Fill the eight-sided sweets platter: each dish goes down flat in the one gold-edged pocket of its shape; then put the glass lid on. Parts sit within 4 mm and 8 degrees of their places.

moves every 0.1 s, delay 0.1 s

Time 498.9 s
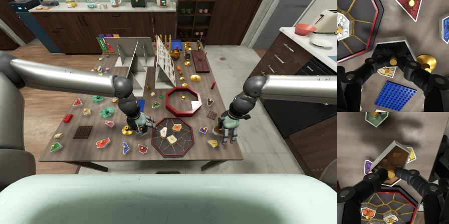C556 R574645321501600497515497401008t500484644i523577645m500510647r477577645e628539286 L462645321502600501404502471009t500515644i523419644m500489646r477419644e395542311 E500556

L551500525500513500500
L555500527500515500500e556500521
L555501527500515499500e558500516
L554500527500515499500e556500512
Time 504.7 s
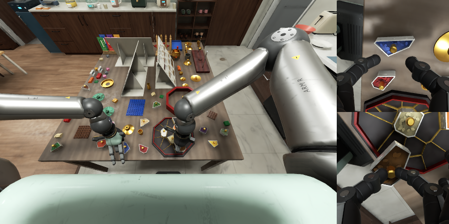C556 R514651302501600502541497591008t500484644i523577645m500510646r477577645e571537323 L432660303501600497488503599036t500528645i523398629m500474646r477398629e371550290 E500556

hold
hold
hold
hold
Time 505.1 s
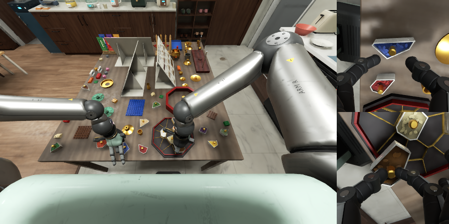C556 R513652301501600502539498592008t500484644i523577645m500510646r477577645e569539322 L431661302500600497489503599036t500528645i523398629m500474646r477398629e370551289 E500556

R502499500 L502499500
L503499500
hold
hold
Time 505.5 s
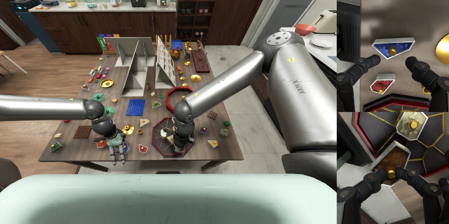C556 R514652301501600502539498592008t500484644i523577645m500510646r477577645e570538322 L432661302501600497489503599036t500528645i523398629m500474646r477398629e370551289 E500556

hold
R500507501502498499500
R500514503504497498500
R500516502
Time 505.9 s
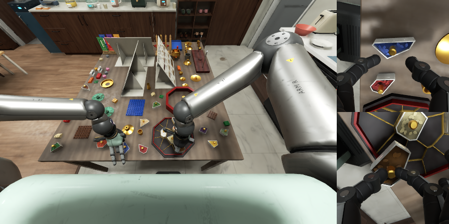C556 R513653302501600503538496593008t500484644i523577645m500510646r477577645e568539323 L432661302501600497489503599036t500528645i523398629m500474646r477398629e370551290 E500556

R500514500
R501513499
R502512498
R501511499
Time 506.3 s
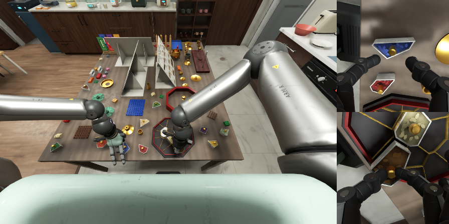C556 R513660302503600505536494593008t500484644i523577645m500510646r477577645e566544323 L432661302501600497489503599036t500528645i523398629m500474646r477398629e371551289 E500556

R500510499
R501507499
R501504499
hold
